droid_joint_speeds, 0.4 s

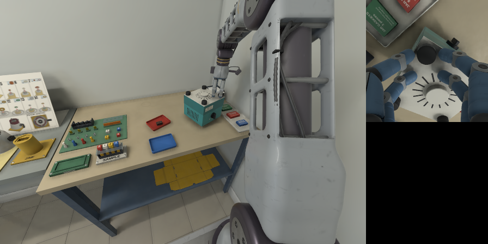R joints 22 33 80 0 67 -165, 890 -236 169, 0 0 -100, -80 60 0, 33, tips 18 -24 147, 18 24 146, -18 24 147, -18 -24 147. Torso joints 319. Base. Head -19 39. Camera 321 162 503, 74 -26 -63, -33 -94 0

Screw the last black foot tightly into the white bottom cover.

[0.00, 0.00, -0.01, 0.00, 0.00, 0.10, 0.83, 0.000, 0.013, 0.000, 0.000, -0.015, 0.000, 0.000, -0.017, 0.000, 0.000, 0.015, 0.002, 0.000, 0.000, 0.000, 0.000, 0.00, 0.00]
